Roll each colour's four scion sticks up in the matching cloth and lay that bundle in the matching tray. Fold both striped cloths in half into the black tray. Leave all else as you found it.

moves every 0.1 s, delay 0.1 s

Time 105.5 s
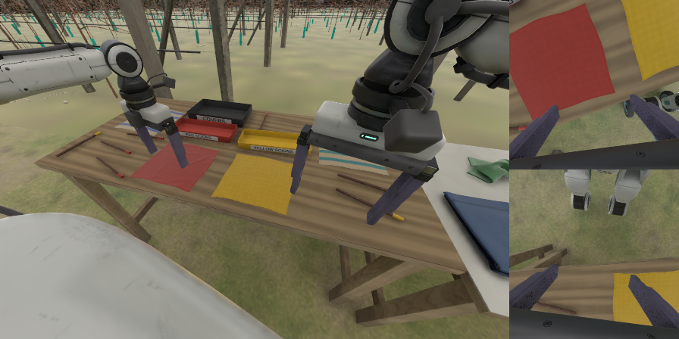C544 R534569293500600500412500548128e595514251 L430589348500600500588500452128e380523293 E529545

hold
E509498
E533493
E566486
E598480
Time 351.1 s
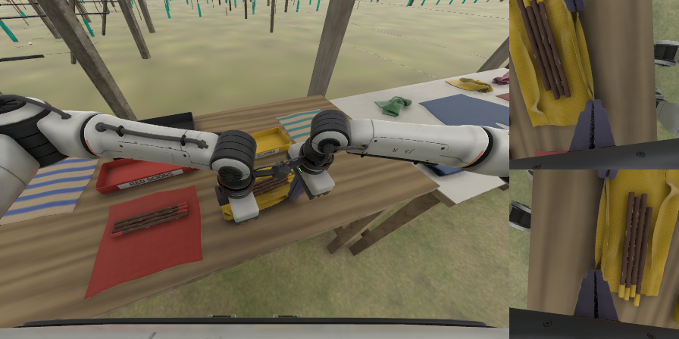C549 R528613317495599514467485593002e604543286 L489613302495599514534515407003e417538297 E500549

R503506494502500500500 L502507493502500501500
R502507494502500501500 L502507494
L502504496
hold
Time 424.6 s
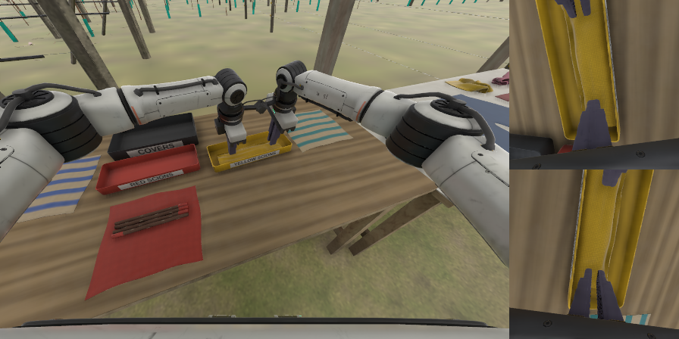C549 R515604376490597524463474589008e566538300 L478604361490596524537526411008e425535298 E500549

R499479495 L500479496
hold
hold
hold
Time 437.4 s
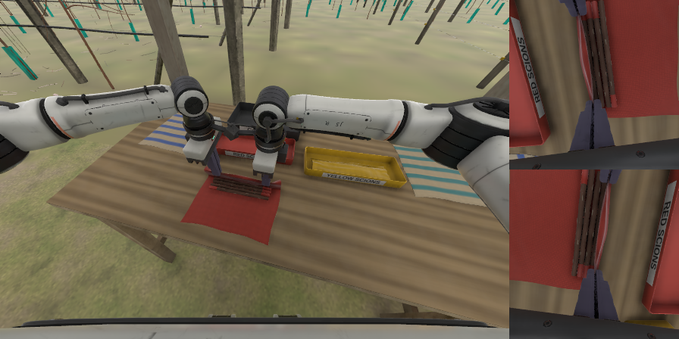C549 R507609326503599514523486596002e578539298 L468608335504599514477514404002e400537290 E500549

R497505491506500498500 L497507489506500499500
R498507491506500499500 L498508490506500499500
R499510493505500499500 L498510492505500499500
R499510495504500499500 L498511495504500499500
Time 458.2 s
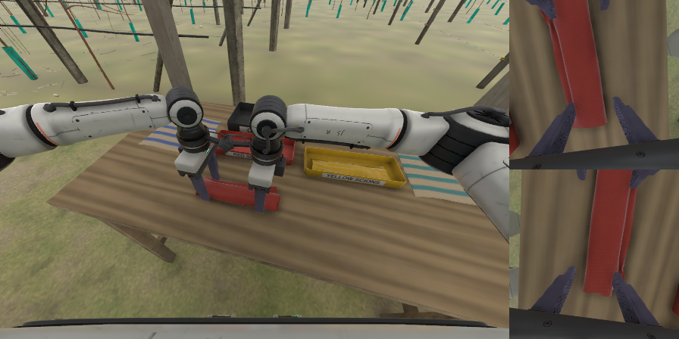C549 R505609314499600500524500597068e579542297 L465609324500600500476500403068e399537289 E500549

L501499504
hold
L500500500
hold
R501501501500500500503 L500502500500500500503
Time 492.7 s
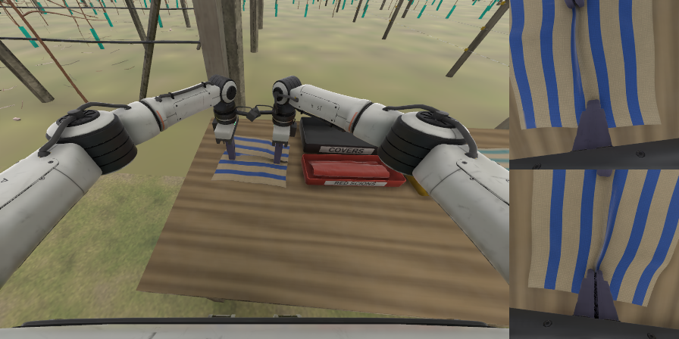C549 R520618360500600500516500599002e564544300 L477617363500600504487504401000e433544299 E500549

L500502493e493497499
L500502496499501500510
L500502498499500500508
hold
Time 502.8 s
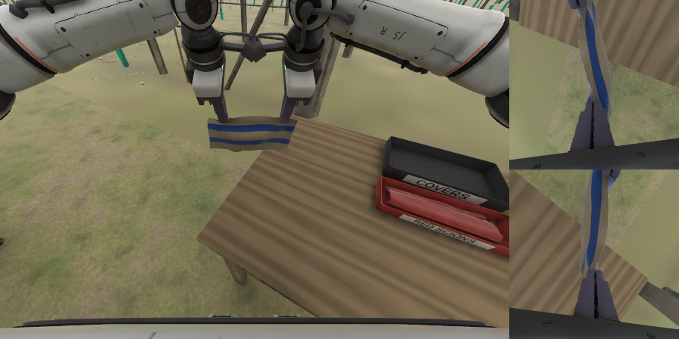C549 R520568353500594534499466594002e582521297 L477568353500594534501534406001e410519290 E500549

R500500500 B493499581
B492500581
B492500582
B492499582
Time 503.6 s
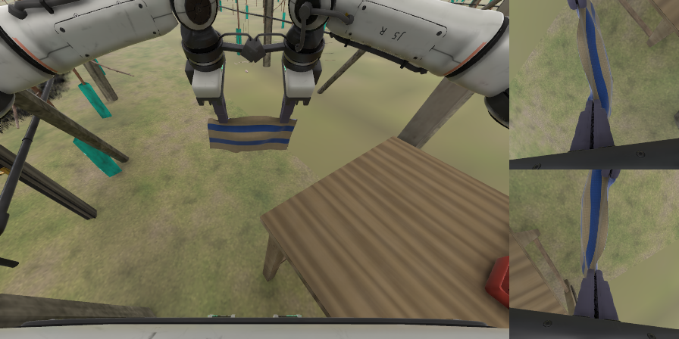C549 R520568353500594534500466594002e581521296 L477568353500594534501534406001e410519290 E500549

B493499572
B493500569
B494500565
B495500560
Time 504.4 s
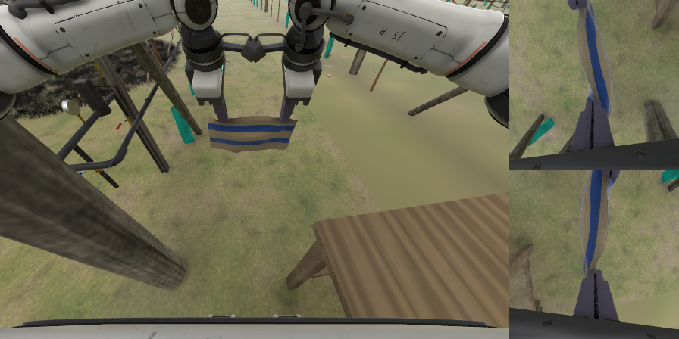C549 R520568353500594534499466594002e583521296 L477568353500594534501534406001e412519292 E500549

R501500500 B497500531
B497500524
B498500517
R502500500 L502500500 B499500511
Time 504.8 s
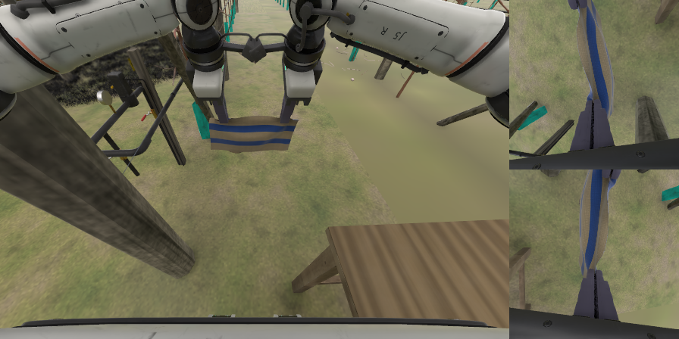C549 R520568353500594535499465594002e584521295 L477568353500594534501534406001e413519294 E500549

hold
B493500500
B483500499
B471500500
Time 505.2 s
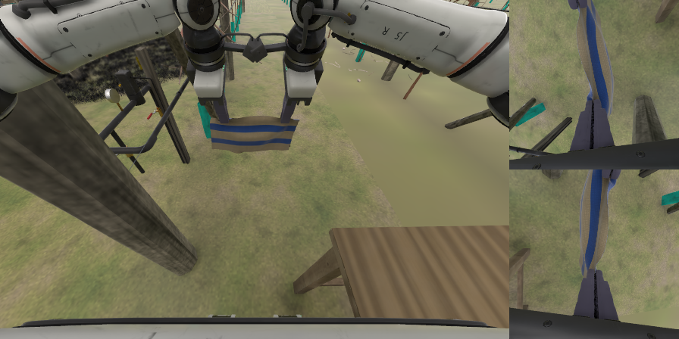C549 R520568353499594534500466594002e585520292 L477568353500594534501534406001e413519291 E500549

B460500500
B451500500
B444500500
B440500500
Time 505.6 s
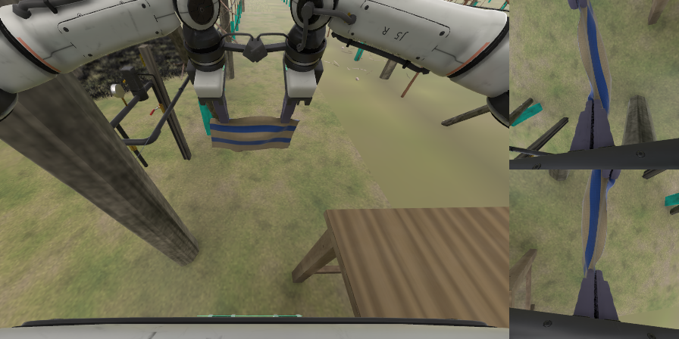C549 R520568353499594534499466594002e585521291 L477568353500594534501534406001e413519290 E500549

B437500500
B436500500
B438500500
B442500500
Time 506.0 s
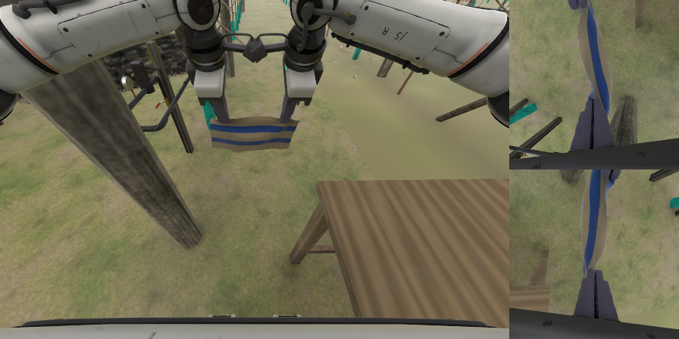C549 R520568353499594535499465594002e585521291 L477568353500594534501534406001e413519290 E500549

B447500500
B454500500
B464500500
R500501501499500500500 B475500500
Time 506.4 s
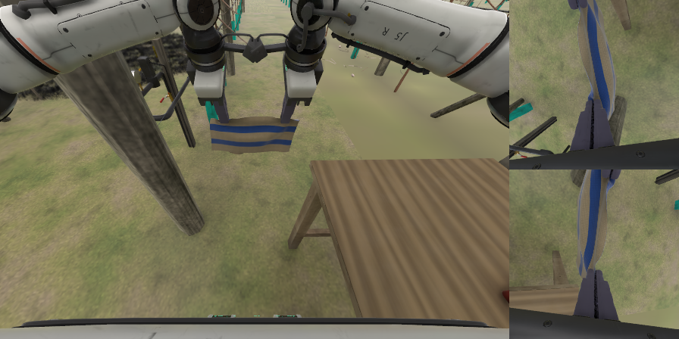C548 R520568353499594535499465594002e585521293 L477568353500594535501535406001e413519292 E500549

B486500500
B495500499
B501500495
B502500488
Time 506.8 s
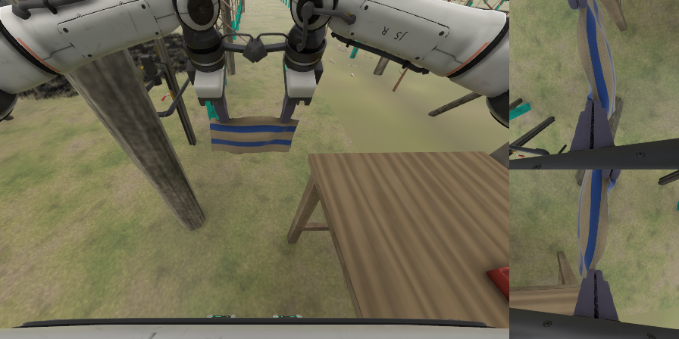C549 R520568353499594534500466594002e585521294 L477568353500594534501534406001e413519294 E500549

B502500481
B502500475
R501499500 B502500469
L501500501 B502500462
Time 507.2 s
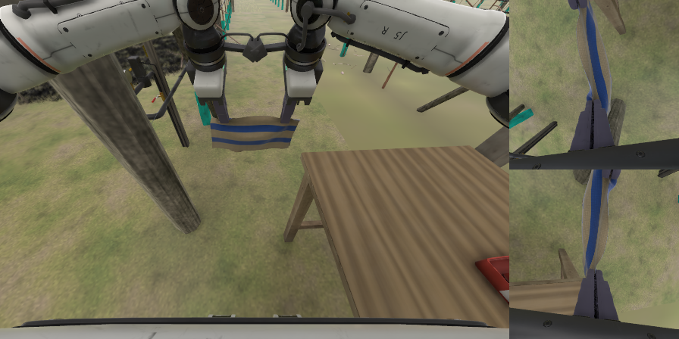C549 R520568353499594534500466594002e586521293 L477568353500594534501534406001e414519295 E500549

R501500500 B503500456
B504500451
B505500445
R501500500 L500500500500501500500 B506500440
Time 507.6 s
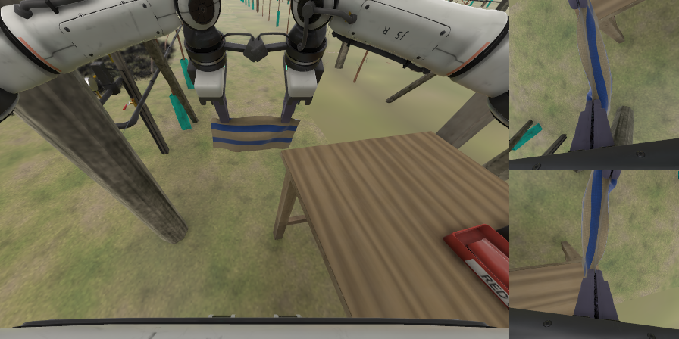C549 R520568353499594534499466594002e587521293 L478568353500594534501534406001e416519296 E500549

R501500500500501499500 B506500436
L501500500 B506499432
B506499428
B506499425
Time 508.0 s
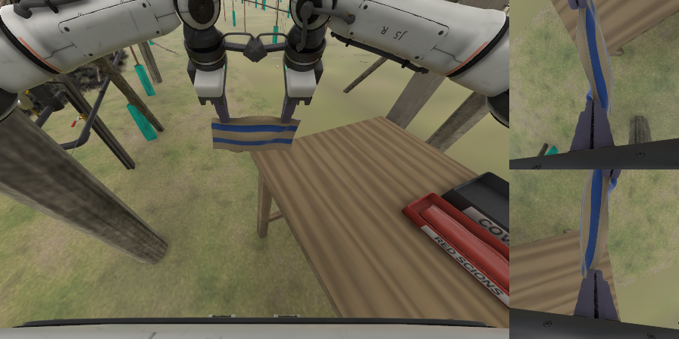C549 R520568353501594534500466594002e587520292 L478568353500594534500534406001e416519296 E500549

B507500423
B507500421
R500500500 L500500500 B507500419
R501500499 B507499418
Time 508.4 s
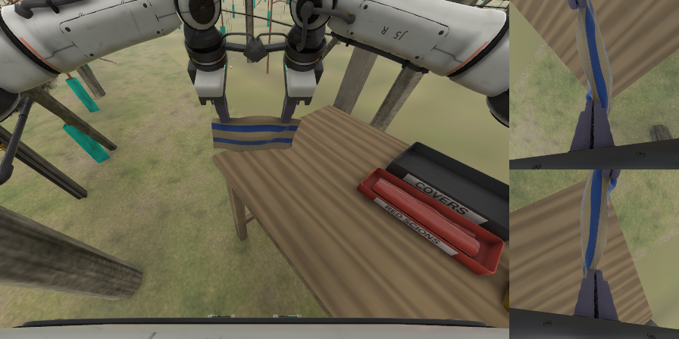C549 R521568353500594534500466594002e587520292 L478568353500594534500534406001e417519297 E500549

B507499417
B507499418
B508500419
B507500420
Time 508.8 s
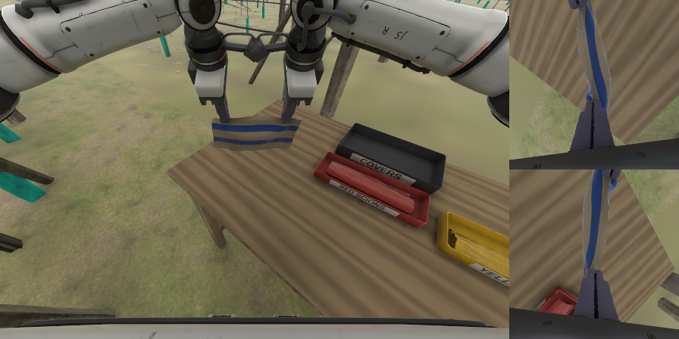C549 R521568353500594534500466594002e587520292 L478568353500594534500534406001e416519297 E500549

B507500421
B507499424
B507499427
B506499430
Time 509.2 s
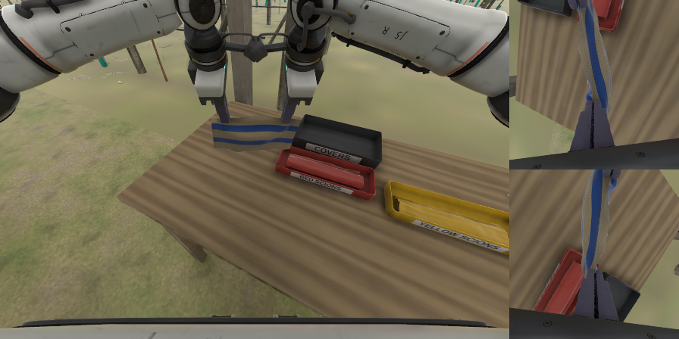C549 R521568353500594534500466594002e587520292 L478568353500594534500534406001e416519296 E500549

B505500434
B505500439
B505500443
R499500501 L499500500 B505500448
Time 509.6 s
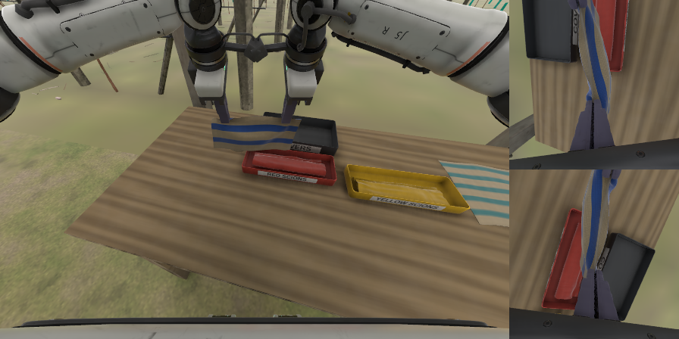C549 R521568353500594534500466594002e585520294 L478568353500594534500534406001e414519294 E500549

B504500454
B504500460
B503500466
L499500500 B502500472
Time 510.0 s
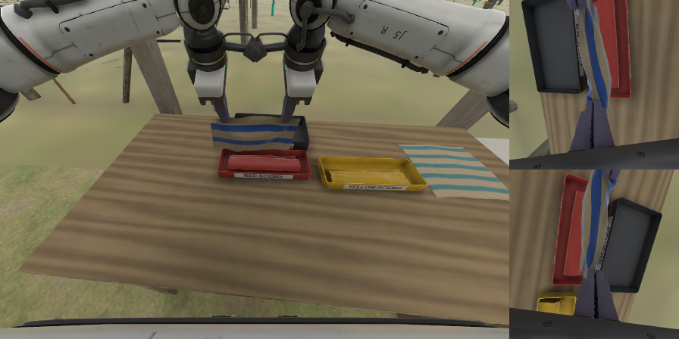C549 R520568353500594534500466594002e585520294 L478568353500594534500534406001e415519295 E500549

R499500500500500500500 B502500479
B501500485
R499500500 L499500500 B501500492
hold
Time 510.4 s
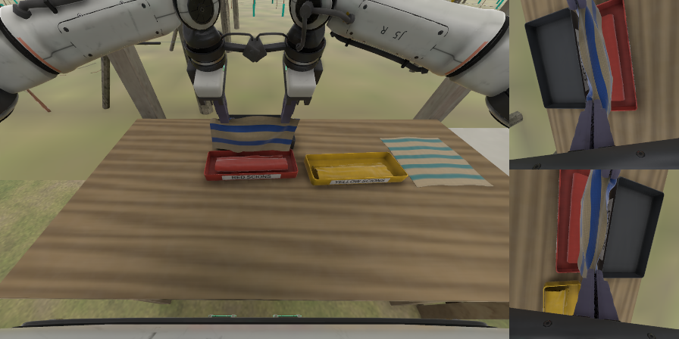C549 R520568353500594534500466594002e584520294 L477568353500594534500534406001e413519294 E500549

L499500500
hold
hold
hold
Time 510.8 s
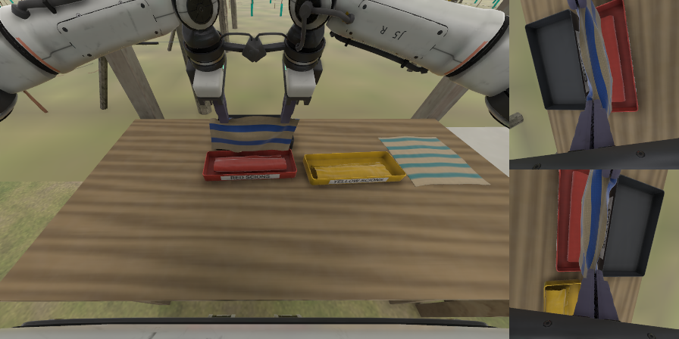C549 R520568353500594534500466594002e584520295 L477568353500594534500534406001e413519293 E500549

R500500500
hold
hold
hold
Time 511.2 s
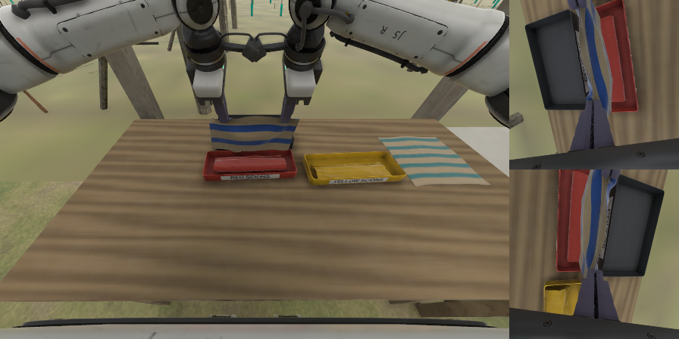C549 R520568353500594534500466594002e584520294 L477568353500594534500534406001e413519293 E500549

R499500518503500500500 L499500518503500500500
R498500536507500500500 L497500536507500500500
R498501542508500500500 L496501542508500500500
R499501540509500500500 L497500540509500500500
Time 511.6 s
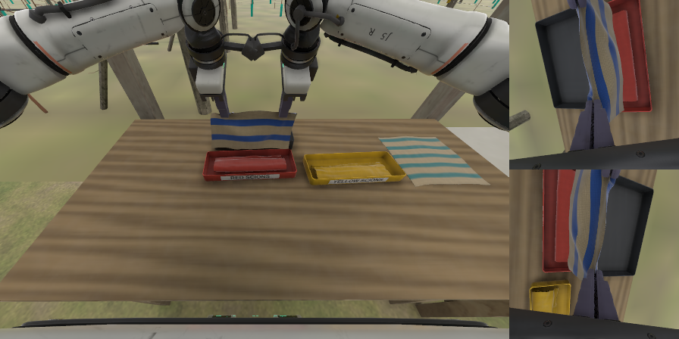C549 R519568368500591542500458591002e580521296 L476568367500591542500542409001e416521295 E500549

R499501537509500500500 L498500537509499501500
R500501536509500500500 L498501535509499501500
R500502534508500500500 L497502534508500500500e507503502
R500503532507500500500 L498503532507500500500e509502502
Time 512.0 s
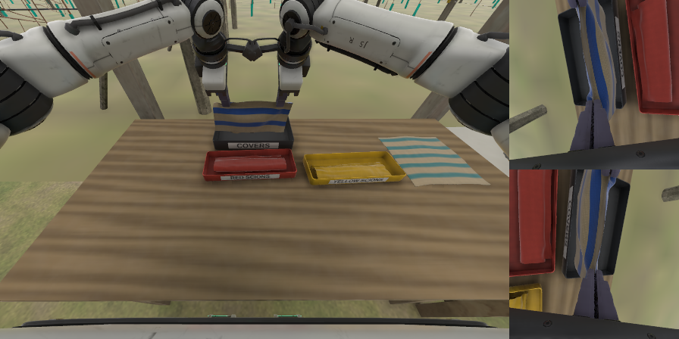C549 R519569381500586551500449586002e574523298 L475569381500586551501551414001e421522296 E500549

R501504531507500500500 L498504531507500500500
R502505531507500500500 L499506531507500500500
R502507529507500500500 L498507530507500501500
R502508527507500500500 L498507528507500501500
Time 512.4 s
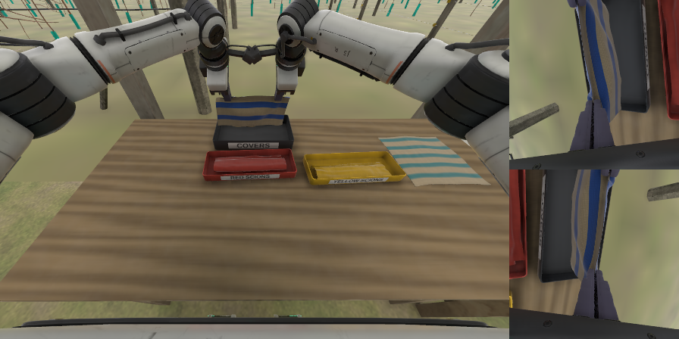C549 R519572396499580560500440580002e569526299 L475571396500580560500560420001e426525298 E500549

R502508525507500500500 L498508525507500500500
R502508523506500500500 L498508522506500500500
R502509520505501499500 L498509519506499500500
R502509517505501499500 L498509517505499501500
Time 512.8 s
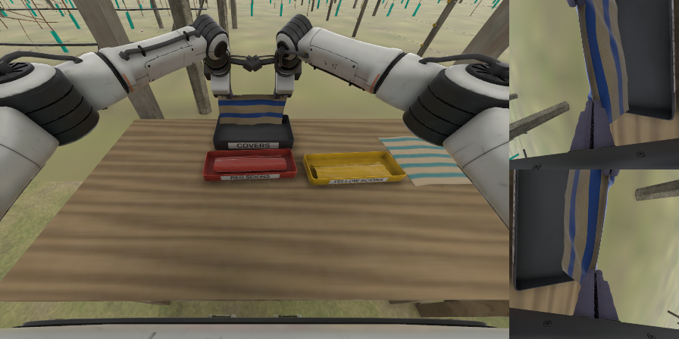C549 R519575404499576565500435576002e564530300 L475575404500575566500566425001e431529299 E500549

R502510515504500500500 L498510515504500501500
R502511513503500500500 L498511513503500500500
R502512512503501500500 L498512512503499500500
R502512510503501500500 L498512511503499500500
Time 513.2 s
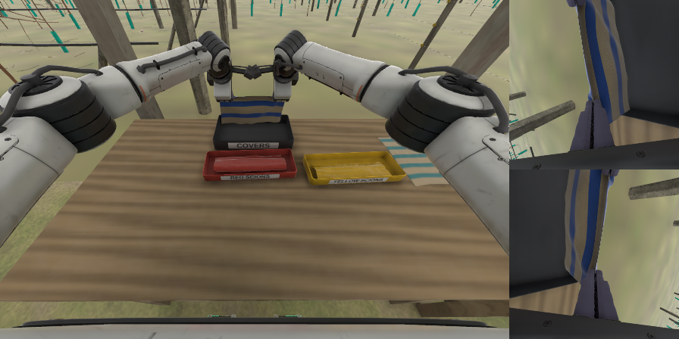C549 R519580411499572570500430572002e560533300 L475580410500572570500570428001e435533300 E500549

R502513508503500500500 L498513509503500501500
R502512507503500499500 L498512506503500501500
R502508504 L498508503
R502503501501501500500 L498502502501499500500
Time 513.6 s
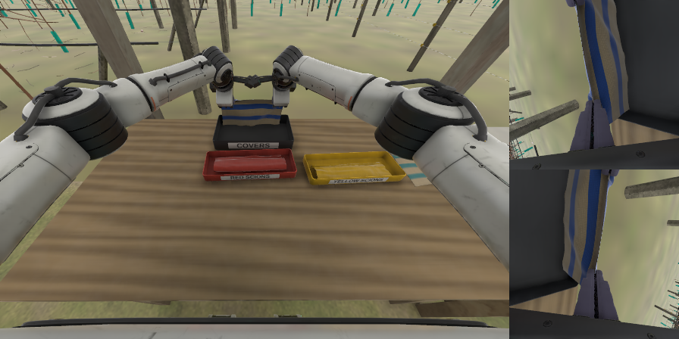C549 R519584413499570572499428570002e558536300 L475584412500570572500572430001e436536300 E500549

R502500500
hold
L498500500
hold
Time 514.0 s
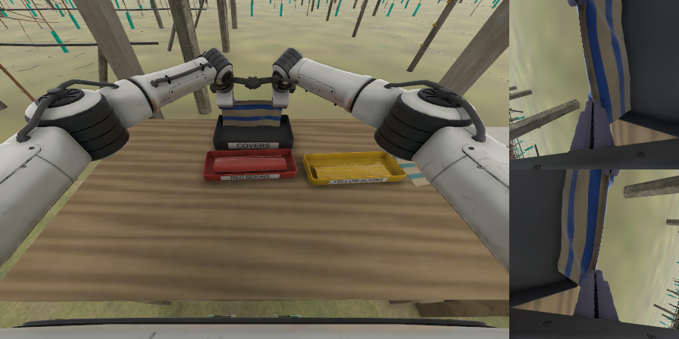C549 R519584413499569572500428569002e559536300 L475584413500569572500572431001e437536300 E500549

hold
hold
hold
hold
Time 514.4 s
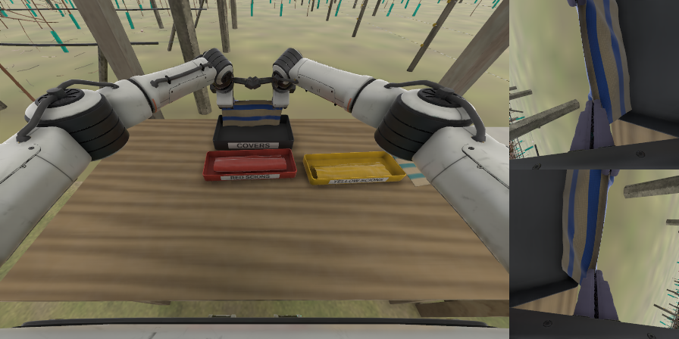C549 R519584413499569572500428569002e559536300 L475584413500569572500572431001e437536300 E500549

R501505499499500500500 L499506499499500500500
R501511497 L499511497
R500514496498500499500 L499513495498499500500
R500513494 L500513494
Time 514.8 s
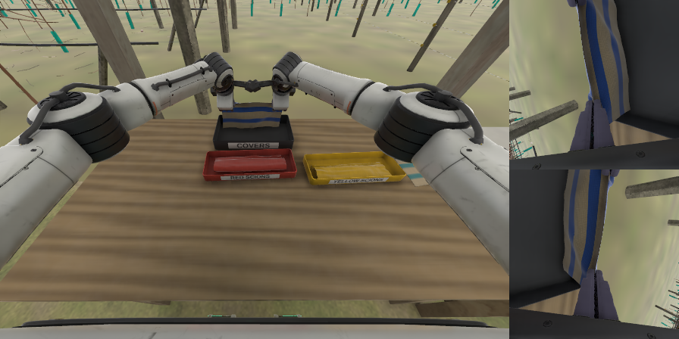C549 R519588412499571571499429571002e559538300 L475588411500571571500571429001e436538300 E500549

R500512491497501500500 L500513492497500500500
R500513490496501500500 L500512490496500501500e494498500
R500513488496500500500e507503500 L499512488496500500500e494498500
R501512486495500500500 L499512486495500500500
